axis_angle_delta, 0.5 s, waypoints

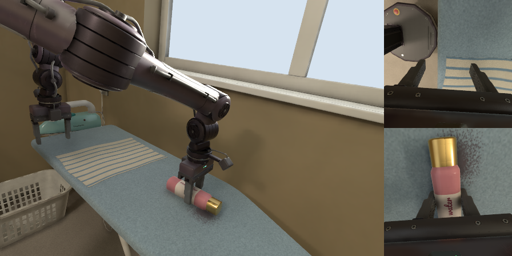R 550 -404 898, 0 0 -100, -99 -12 0, 41. L 348 93 950, 0 0 -100, 100 1 0, 81. Base. Camera 125 -717 1289, 73 60 -33, 66 -74 12

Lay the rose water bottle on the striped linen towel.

right position: -0.2 0.2 1.2; rotation: -0.77 -0.61 -0.17 0.2; gripper: 2.7
left position: 0.0 0.0 0.0
base: 0.0 0.0 0.0
